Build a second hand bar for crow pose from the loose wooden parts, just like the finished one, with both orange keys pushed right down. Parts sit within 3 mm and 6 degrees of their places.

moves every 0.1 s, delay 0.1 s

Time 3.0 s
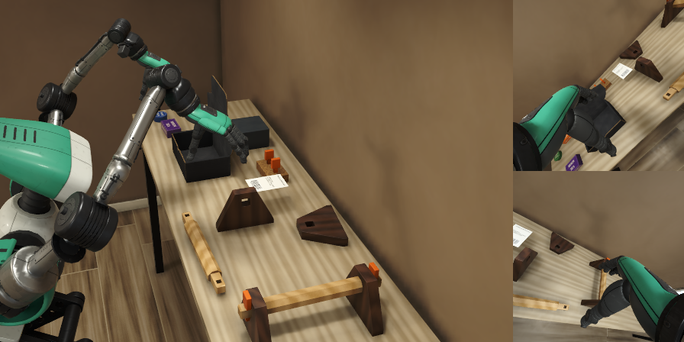C531 R478665544500600501600499509096t515488623i521606624m504606625r487607622l472604602e418670485 L431679657499600501400500492096t515512623i521394624m504394625r487393622l472396602e347688668

hold
Lm500502500
Li498500500m500519499r500511501l500502501
Li496500500m500544485r500542494l502524507
Li495500500m501556462r502564467l506554496
Lm502543456r503553448l507562468
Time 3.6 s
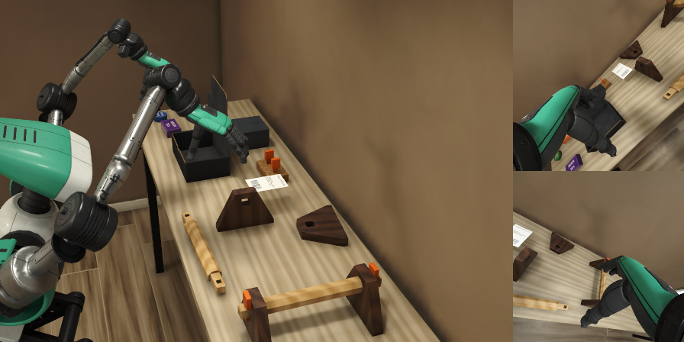C531 R478665544501600500600499509096t515488623i521606624m504606625r487607622l472604602e418670485 L431679657499600501400500492087t515512623i518395624m504426618r487421621l473409608e347688668

Li498500500m502519468r502525453l504539454
Ll501512464
Lm501501494l501500485
Li499501500m500500495r500500497l501500494
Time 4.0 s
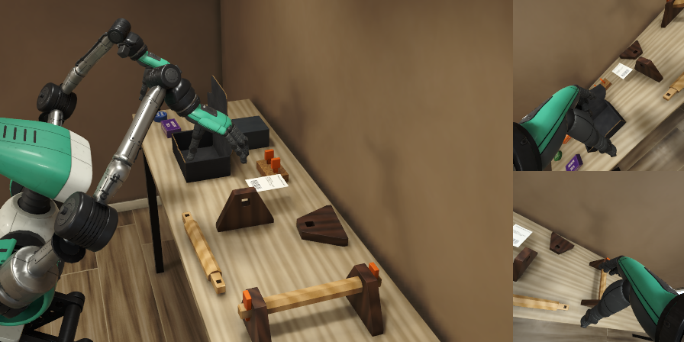C531 R478665544501600500600499509096t515488623i521606624m504606625r487607622l472604602e418670485 L431679657499600501400500492072t515512623i516395624m506456579r490460568l478461564e347688668

L500504500t500494501i499506501
L500510500t500489501i500511501
L499522501t500488501i500514501
R499499500 L499536501t500487500i500513500
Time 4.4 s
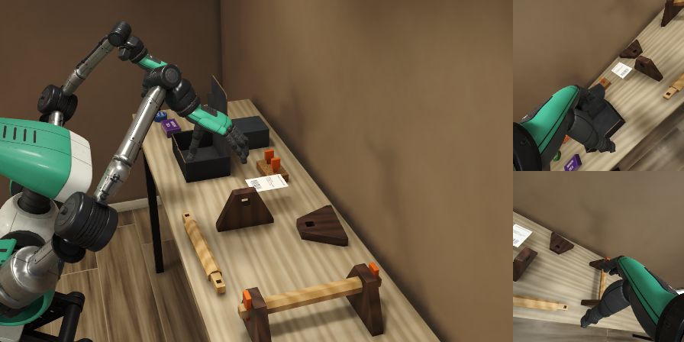C531 R478665544500600500600499509096t515488623i521606624m504606625r487607622l472604602e418670485 L431682657500600501400500491059t515504624i515404625m506456574r490460566l479461560e347690669

L502545500500501500500t500487500i500513500
L506548497500503500500t500487500i500511500
L513545489500508501500t500493500i500506500
L521539481500514501500t500495500i500504500
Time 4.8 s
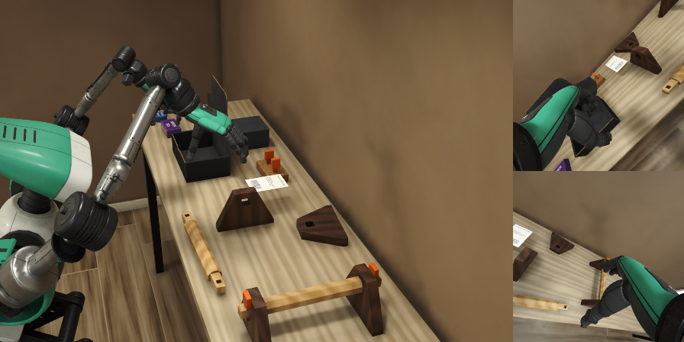C531 R478665544500600500600499509096t515488623i521606624m504606625r487607622l472604602e418670485 L433702656500600500400500495036t515489624i515419625m506456574r490460566l479461560e352710676

L529528475500519500500t500497500
L534516470500523500500t500501500
L537505468500525500500t500493499i500509499m500500499r500499499l500500498
L540499466500525499500t500498500i500501500m500501500r500499500l500500499
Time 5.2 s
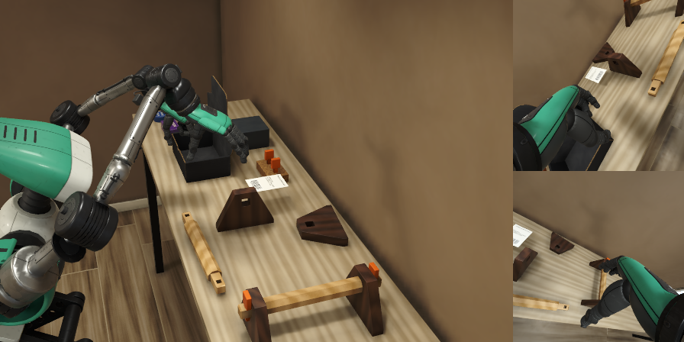C531 R478665544501600500600499509096t515488623i521606624m504606625r487607622l472604602e418670485 L446713644498600501403498525033t515487624i515422625m506456574r490460566l479461560e353706675

L542497465499525499500t500493500i500505500m500500499r500500499
L542497465499526499500t500502501i500495501m500500501r500500501
L541496465499526499500t500502500i500497500
L540495465498526499500
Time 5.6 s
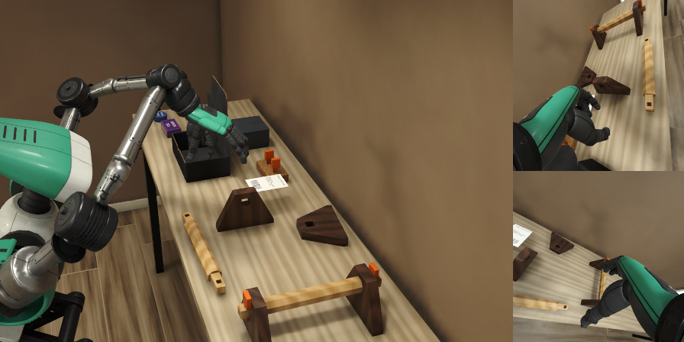C531 R478665544500600500600499509096t515488623i521606624m504606625r487607622l472604602e418670485 L463712630498600502420497560027t515483625i515424626m506457574r490460566l478461559e365683666

L540495464498526498500e556495476
L541496464499526498500e560506474
L538498466499524499500e559512471
L533500469499521500500e553516469
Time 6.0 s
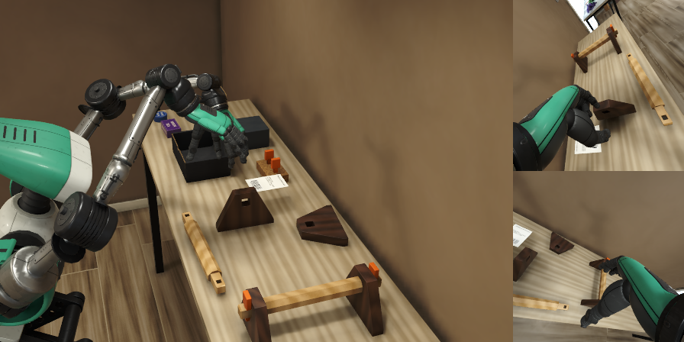C531 R478665544501600500600499509096t515488623i521606624m504606625r487607622l472604602e418670485 L481710616499600502448498586030t515485624i515422625m506456575r490460566l478461559e389680655

L526509475499518499500e543520474
L520522481499514499500e531523483
L513526489499508500500e519522493
L505519496e508516502
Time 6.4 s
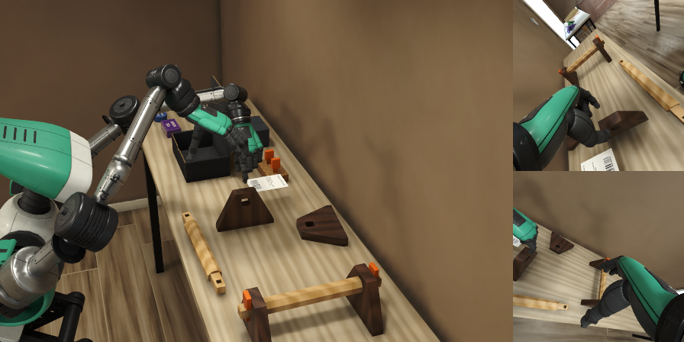C531 R478665544500600500600499509096t515488623i521606624m504606625r487607622l472604602e418670485 L491717606500600501470499596031t515485624i515422625m506456575r490460566l478461559e408689644

L500512499e502510505
Le500503503
L499501500
hold
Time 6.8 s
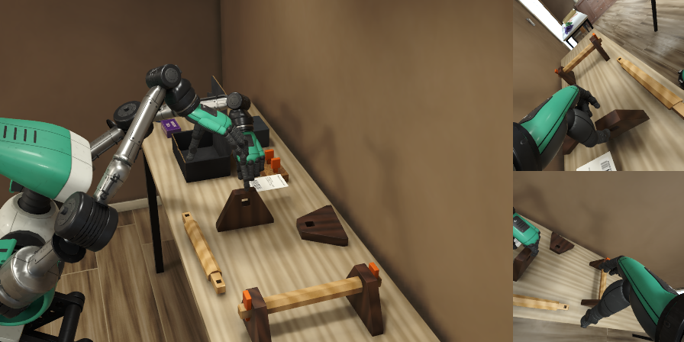C531 R478665544500600500600499509096t515488623i521606624m504606625r487607622l472604602e418670485 L492721606500600501471499596031t515485624i515422625m506456575r490460566l478461559e410693645

L500500500
hold
hold
hold
hold
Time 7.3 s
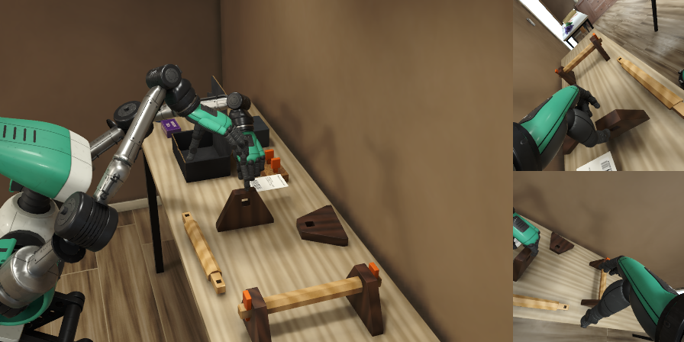C531 R478665544500600500600500509096t515488623i521606624m504606625r487607622l472604602e418670485 L492721606500600501471499596031t515485624i515422625m506456575r490460566l478461559e410693645

L499500500
L500505501
L501510503501501499500
R500500500 L501514503
L500515502
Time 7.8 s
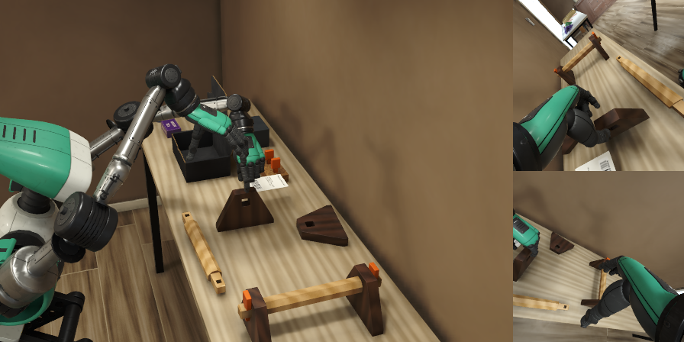C531 R478665544500600500600499509096t515488623i521606624m504606625r487607622l472604602e418670485 L492723606500600501472499596031t515485624i515422625m506456575r490460566l478461559e410694646

L500514500
L500511500
L499506500
L499502500
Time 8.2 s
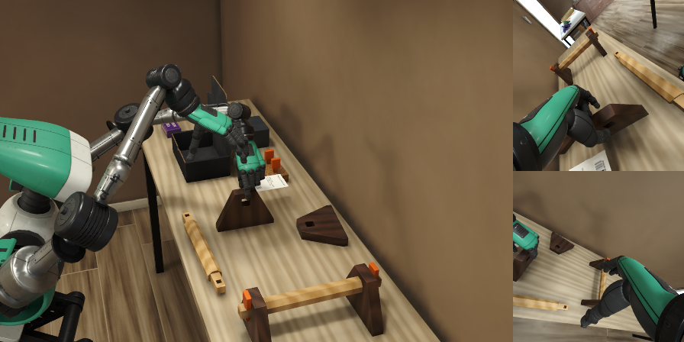C531 R478665544500600500600500509096t515488623i521606624m504606625r487607622l472604602e418670485 L492729607500600502472499596031t515485624i515422625m506456575r490460566l478461559e409696647

hold
hold
Lt500497500i500503500
Lt500495500i500505500
Lt500495500
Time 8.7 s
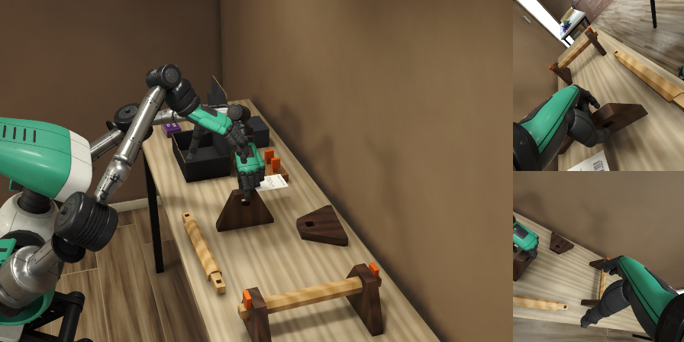C531 R478665544500600500600500509096t515488623i521606624m504606625r487607622l472604602e418670485 L492730607500600502472499596029t515484624i515423625m506456575r490460566l478461559e409696648

Lt500496500i500504500
Lt500496500i500504500
Li500504500
Lt500496500i500504500
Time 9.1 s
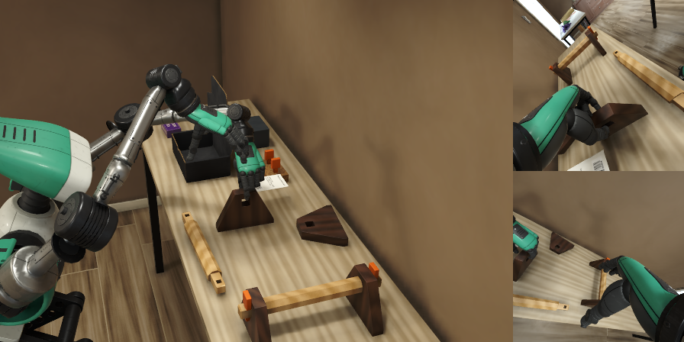C531 R478665544500600500600500509096t515488623i521606624m504606625r487607622l472604602e418670485 L492730607500600502472499596021t515478624i515428625m506457575r490460566l478461559e409696648

Lt500496500i500504500
Lt500496500i500504500
Lt500496500i500504500
Lt500496500i500504500
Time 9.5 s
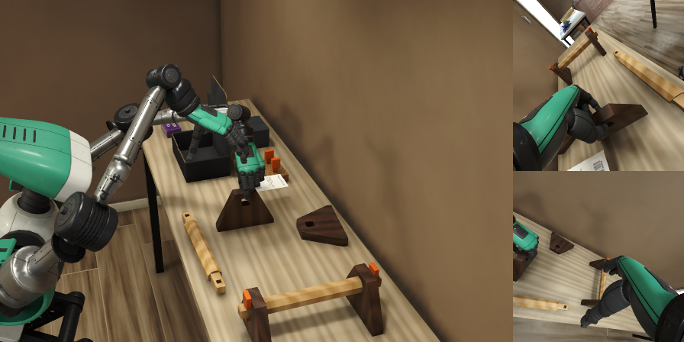C531 R478665544500600500600500509096t515488623i521606624m504606625r487607622l472604602e418670485 L492730607500600502472499596014t515474624i515433626m506457575r490460566l478461559e409696648

Lt500499500i500499500
Lt500490497i501511497m500500498r500500498
Lt501479493i503522492m500500497r500500497l501499498
L500499500t503471489i505531488
L500495500i505529488m500500497r500500497l501499497
L499490500t503471489i505529488m500500497r500500497
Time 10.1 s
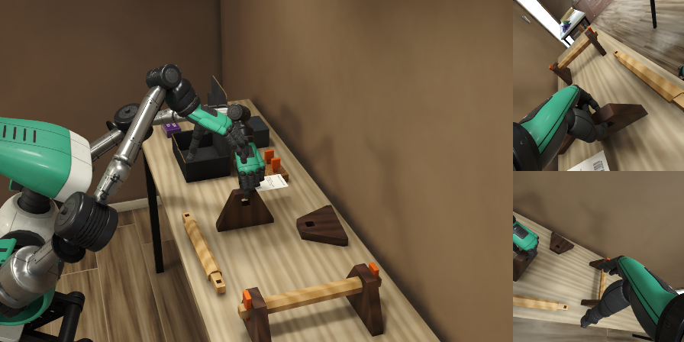C531 R478665544500600500600500509096t515488623i521606624m504606625r487607622l472604602e418670485 L492730607500600502472499596011t515471624i515434625m506456572r490460564l479460558e409696648

L499482500m500500497l500500498
L496478499m500500497r500500497l500500498
L486477498
L475480498t506471489m500500497r500499497l500499498
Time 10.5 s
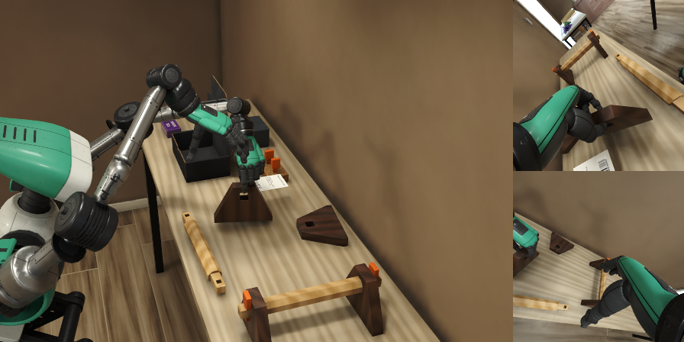C531 R478665544500600500600500509096t515488623i521606624m504606625r487607622l472604602e418670485 L492724607501600501472499596010t513471624i520435625m506456569r490460561l479460555e409694646

L467484500
L464488501t508471489m500500497r500499497l500499498
L463491503
L463494506t508471488i500529487m500499498r500499498l500499498
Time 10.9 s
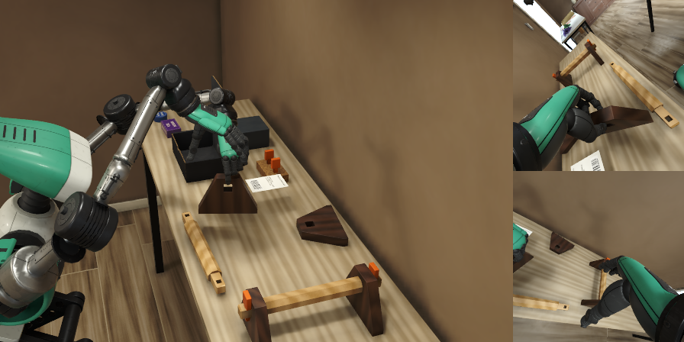C531 R478665544500600500600500509096t515488623i521606624m504606625r487607622l472604602e418670485 L479717606501600502472499596010t513471624i520435625m506456566r490459558l478459553e400692655

L465496509
L469497510t509471488m500499498r500499499
L478498507
L486499504t504471488i504528488r499499499
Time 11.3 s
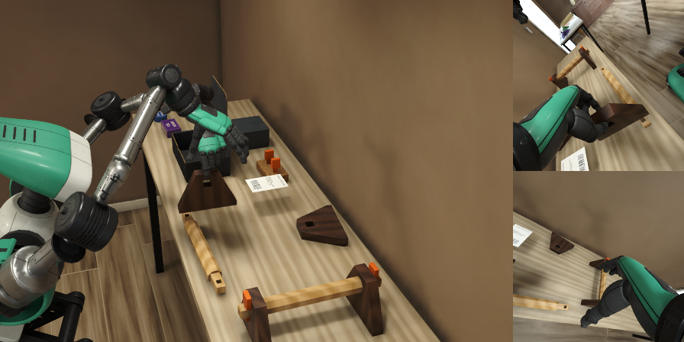C531 R478665544500600500600500509096t515488623i521606624m504606625r487607622l472604602e418670485 L464716609501600501472499596011t518471624i516435625m506455563r490458556l478458551e388694663

hold
L498499501t499472489
hold
Lt497472489
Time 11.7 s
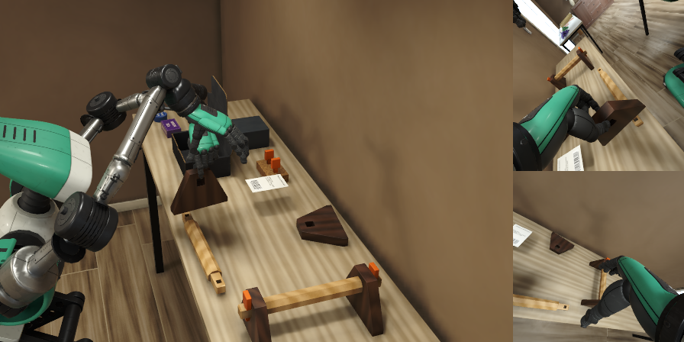C531 R478665544500600500600500509096t515488623i521606624m504606625r487607622l472604602e418670485 L461716610501600501472499596011t522471624i515435625m506455562r489457556l478458551e385695665

hold
hold
hold
R499499500
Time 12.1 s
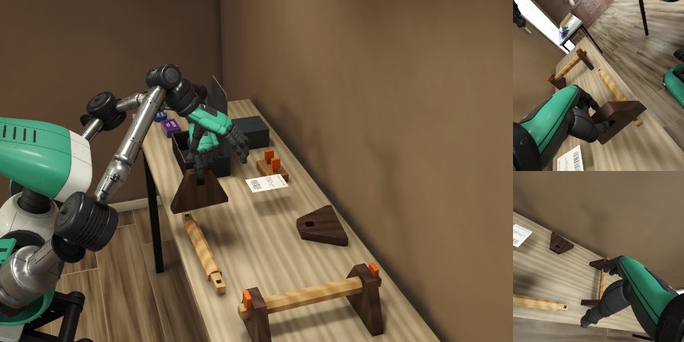C531 R478665544500600500600500509096t515488623i521606624m504606625r487607622l472604602e418670485 L461716611500600501472499596011t519471624i515435625m506455562r489457556l478458551e385695665

R498494500 L499493500e498494499
R496487500500500499500e497490501 L498486499500500499500e495483497
R495479499e495482500 L497479499e491471496
R495475499e493476501 L496475499t498472489i505529488e491465495
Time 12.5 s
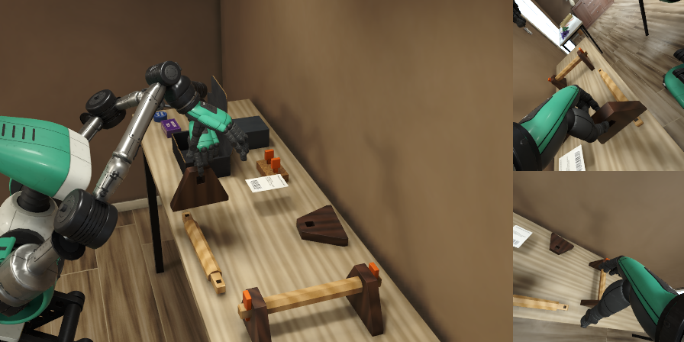C531 R478662544501600500600499509096t515488623i521606624m504606625r487607622l472604602e417668485 L461713611501600501472499596011t519471624i515435625m506455562r489457556l478458551e384691665

R497472499e491473503 L497471499500500499500e492462493
R499472500500500499500e491474506 L499471500e494464493
R500476501e492476505 L501475500e495468493
R501481500e494479502 L501481500e496473495
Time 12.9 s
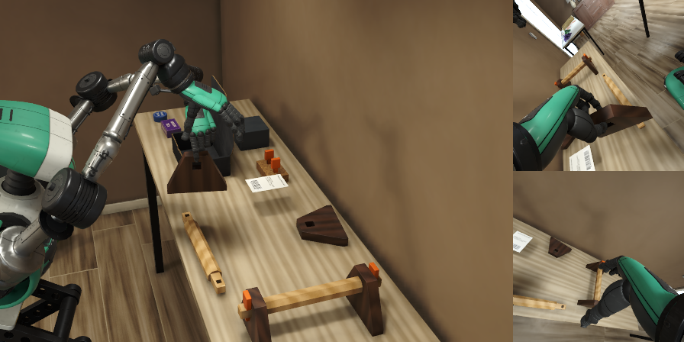C531 R476650544502600500600498509096t515488623i521606624m504606625r487607622l472604602e414656487 L459700610502600501472499596011t513470624i519434625m506455562r489457556l478458551e381675662

R501482499e494479501 L500482500t507473490i501530487e496474496
R500481500e494478502 L500479500e496473495
R499480500e494478503 L499479499t510473490e497473495
R500480500500500500500e494478504 L500480500e497474495
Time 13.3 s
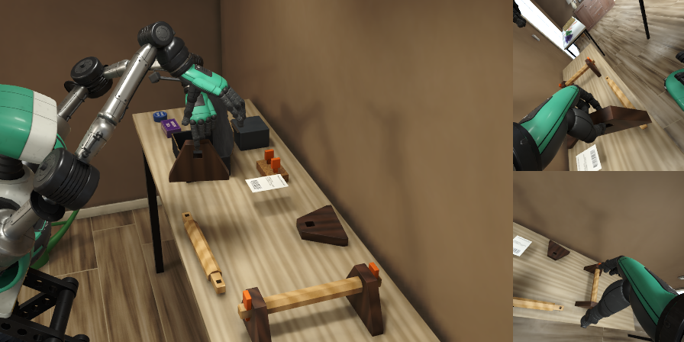C531 R477641544502600500600498509096t515488623i521606624m504606625r487607622l472604602e411647488 L460692610502600501472499596011t512471624i517435625m506455562r489457556l478458551e379663660

R501480500e494478504 L500480500e498475495
R501480500e494477504 L501479500t503471489i505529488e498474495
R501481500e494478504 L501479500e498474494
R501482500e494480504 L500481500e499476495
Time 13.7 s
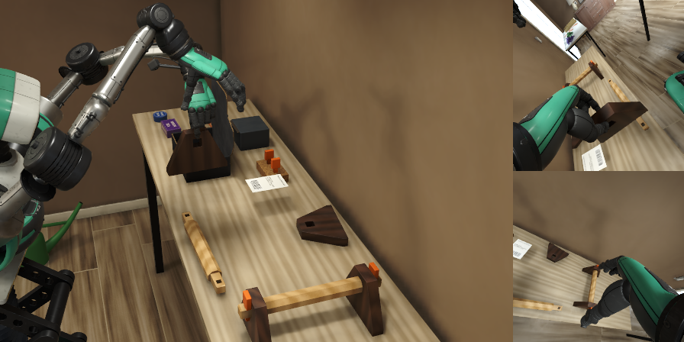C531 R477632544502600500600498509096t515488623i521606624m504606625r487607622l472604602e408637490 L460683610502600501472499596011t518472624i515435625m506455562r489457556l478458551e378652657

R501483500500500501500e495481505 L500483499e499479495
R502487500e497482501 L501486500500499501500e500480496
R502492500e498487498 L501491500t500471488e500484497
R502499499 L501498500
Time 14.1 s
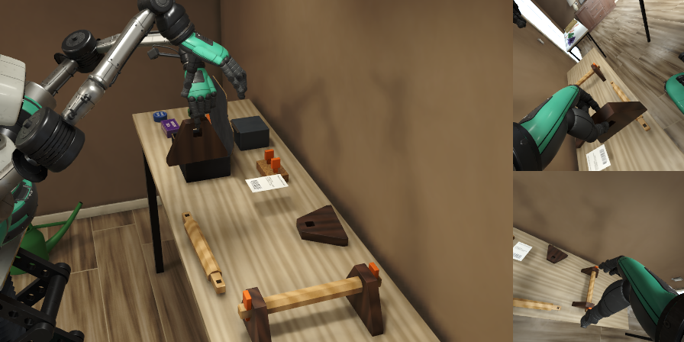C531 R477625544501600500600499509096t515488623i521606624m504606625r487607622l472604602e406628492 L460676610501600501472499596011t518472624i515435625m506455562r489457556l478458551e378642655

hold
hold
hold
R498497500
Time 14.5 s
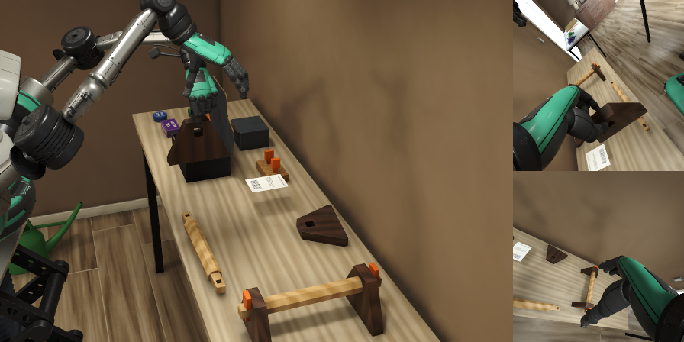C531 R478626544501600500600499509096t515488623i521606624m504606625r487607622l472604602e406627491 L461676611500600501471499596011t517471624i515435625m506455562r489457556l478458551e378641655

hold
B502496501
B505489503
B508482505
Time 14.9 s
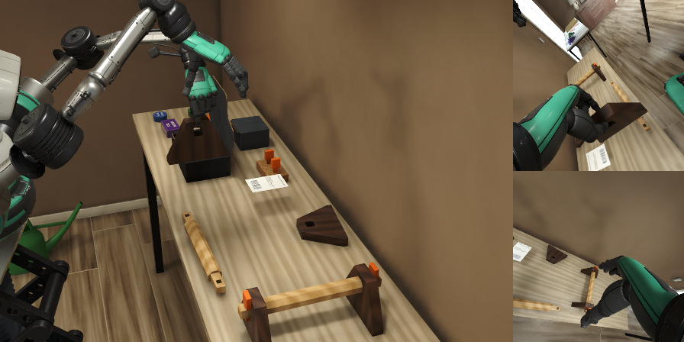C531 R478625544501600500600499509096t515488623i521606624m504606625r487607622l472604602e406627491 L461676611501600501471499596011t517471624i515435625m506455562r489457556l478458551e378641654

Lt500471489 B511475506
B514468508
B517462510
B520457512
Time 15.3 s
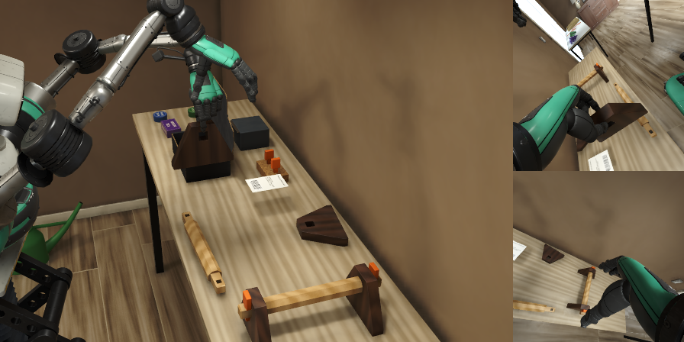C531 R484625537501600500599499511096t515488623i521606624m504606625r487607622l472604602e413627482 L465676603501600501469499595011t516471624i515435625m506455562r489457556l478458551e381641645

B523452513
B525447514
R501500498 B526443515
B528440516
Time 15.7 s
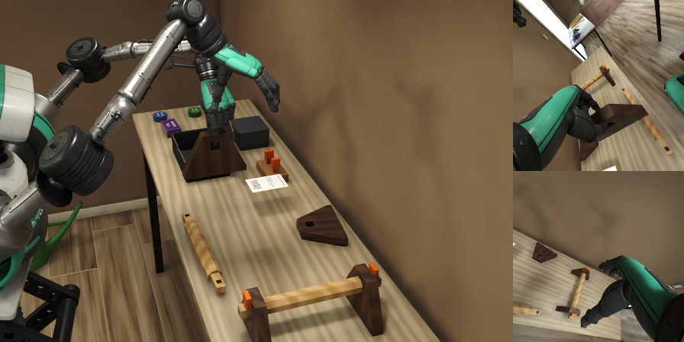C531 R496625523501600500599499515096t515488623i521606624m504606625r487607622l472604602e427627466 L474676588501600501466499594011t515471624i515435625m506455562r489457556l478458551e389641627

B529438517
B530437517
B530436517
B530436517
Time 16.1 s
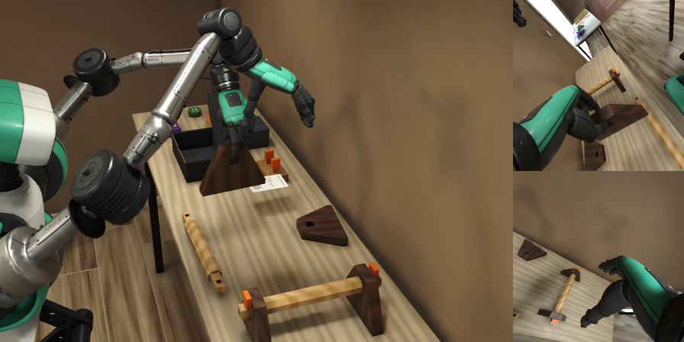C531 R512625505501600500598499520096t515488623i521606624m504606625r487607622l472604602e446627445 L487676570501600501461499592011t514471624i515435625m506455562r489457556l478458551e400641605

B529437517
B528439516
B527442515
B526445515
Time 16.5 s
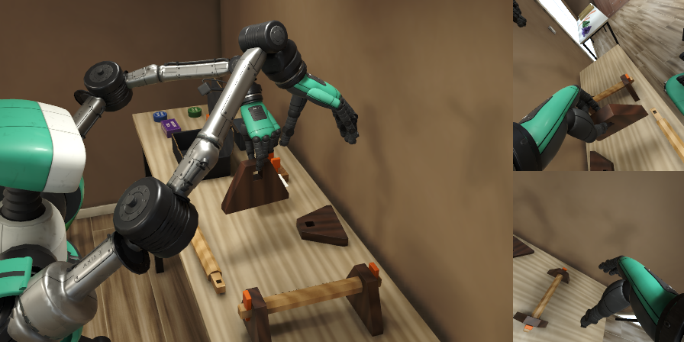C531 R530625488501600500597499525096t515488623i521606624m504606625r487607622l472604602e466627425 L502676551500600501456499590011t514471624i515435625m506455562r489457556l478458551e412641582

B524449514
B521454512
B518459510
R497498502500500500500 B516465509
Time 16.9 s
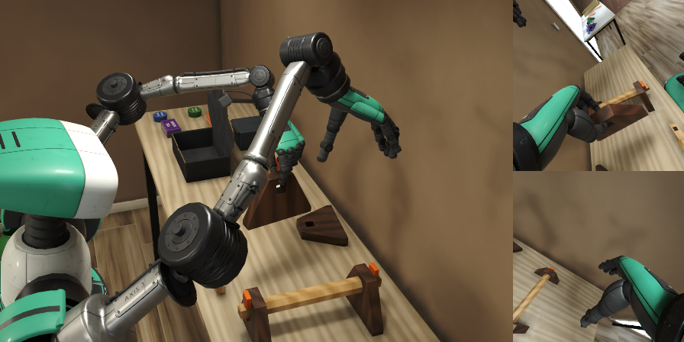C531 R545625475500600501596499529096t515488623i521606624m504606625r487607622l472604602e484627410 L514676537500600502453499588011t514471624i515435625m506455562r489457556l478458551e423641564

B513471508
R498499502 B510478506
B507485504
B504493502
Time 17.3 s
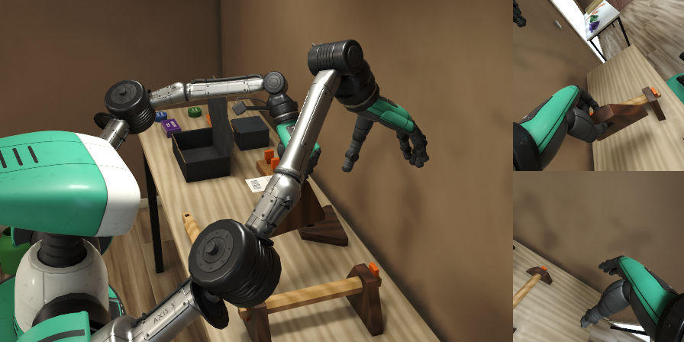C531 R553625468500600501595500531096t515488623i521606624m504606625r487607622l472604602e494627401 L521676529500600502451499587011t514471624i515435625m506455562r489457556l478458551e430641554

hold
hold
hold
hold
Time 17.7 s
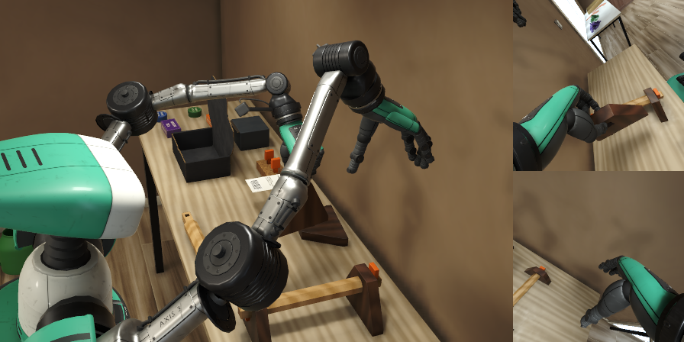C531 R554625468500600501595499531096t515488623i521606624m504606625r487607622l472604602e496627400 L522676528500600501450499587011t514471624i515435625m506455562r489457556l478458551e431641552

hold
hold
hold
R498500501 L499500501
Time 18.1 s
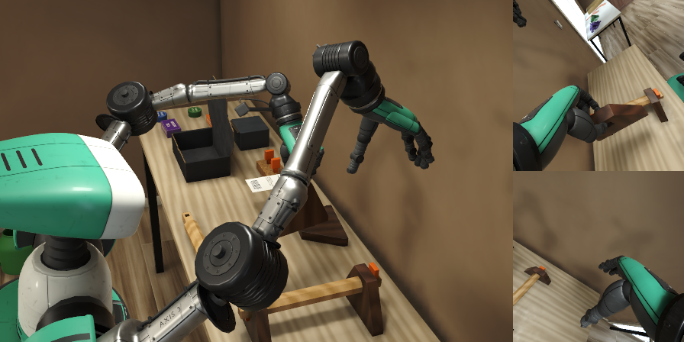C531 R555625467500600501595499531096t515488623i521606624m504606625r487607622l472604602e496627400 L522676528500600501450499587011t514471624i515435625m506455562r489457556l478458551e431641552

R497506501 L498504501
R495515501 L496511502500501500500
R490528503 L493523504500503500500
R486540505 L491533506500503500500
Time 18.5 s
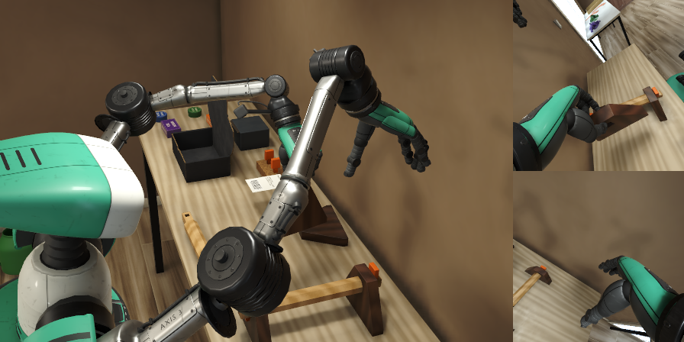C531 R553628468501600500595499531096t515488623i521606624m504606625r487607622l472604602e497628397 L521678529500600501451499587011t514471624i515435625m506455562r489457556l478458551e430642553

R483547506 L489538508500503500500
R482548507 L489540509500504500500t504471489
R482549507 L488540508500504500500
R482549507 L488541508500504500500
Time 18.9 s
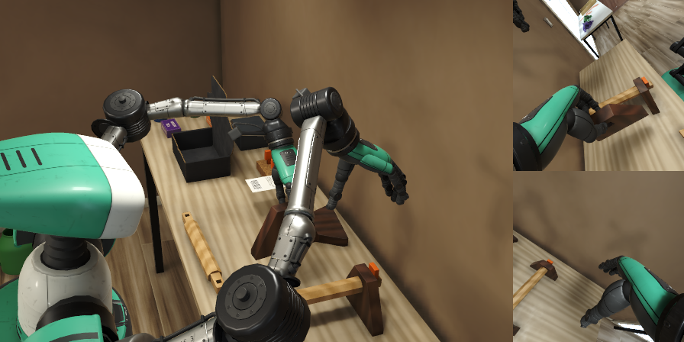C531 R546648471501600501595499531096t515488623i521606624m504606625r487607622l472604602e503636387 L517695532500600501456499590011t514471624i515435625m506455562r489457556l478458551e426648558

R482549507 L489541509500504500500
R482549507 L489540508500504500500
R483550507 L489539507500504500500
R483549506499500500500 L490536506500503500500
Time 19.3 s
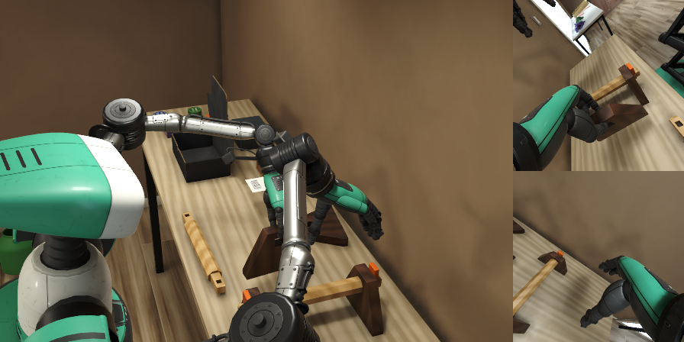C531 R539670474501600501595499531096t515488623i521606624m504606625r487607622l472604602e507643382 L512713535500600501461499592011t515471624i515435625m506455562r489457556l478458551e424655561

R482549506 L495530504
R482549507 L498523502
R483547507 L499515500
R484543506 L500509500
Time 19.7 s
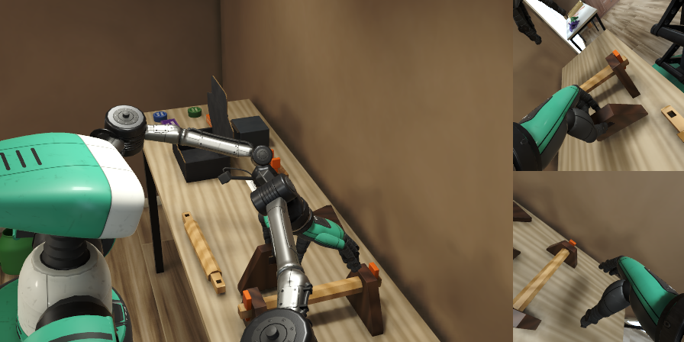C531 R531692477501600500595499531096t515488623i521606624m504606625r487607622l472604602e510651383 L509727537500600501464499593011t515471624i515435625m506455562r489457556l478458551e423660562

R488532504 L500504500
R492520502
R496509501
R499503501
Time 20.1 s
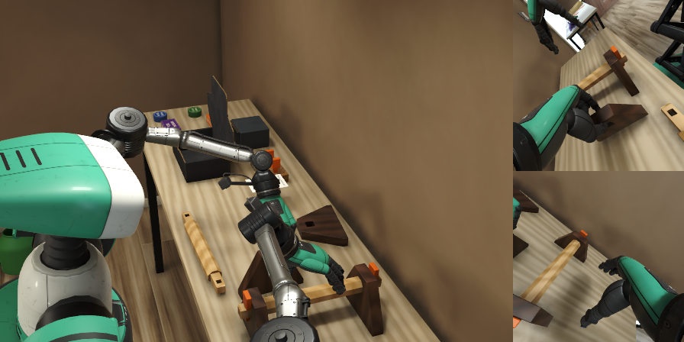C531 R526706479501600500595499531096t515488623i521606624m504606625r487607622l472604602e512656385 L509730537500600501464499593011t515471624i515435625m506455562r489457556l478458551e424660562

hold
hold
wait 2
R500499499
hold
